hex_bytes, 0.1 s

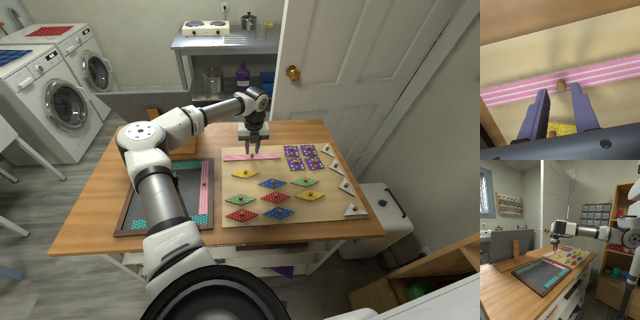R 48 556 561, 0 100 0, 100 0 6, 26. Base. Camera 1431, 0 74 68, 100 0 0

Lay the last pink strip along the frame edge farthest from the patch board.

800804808800800800C29800800800
